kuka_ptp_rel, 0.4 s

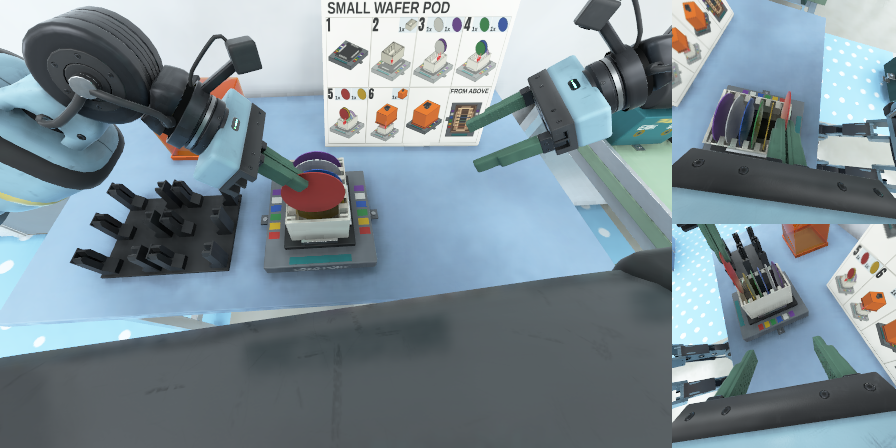R joints 101 80 -60 120 -61 64 -38, 446 -267 1007, 20 68 -70, 96 -28 0, 78. L joints 102 36 -61 120 -83 73 -14, 418 15 996, -5 -66 -75, -100 7 0, 1. Torso joints 372. Base. Head -8 60. Camera 192 -9 1257, 49 -7 -87, -14 -99 0

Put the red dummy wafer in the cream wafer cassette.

R: PTP_REL {A1 -0.04, A2 0.04, A3 -0.02, A4 -0.05, A5 0.06, A6 -0.01, A7 -0.11}
L: PTP_REL {A1 -0.61, A2 -0.46, A3 -0.63, A4 -0.06, A5 -1.07, A6 -0.52, A7 0.05}
L: GRIP(0.0)
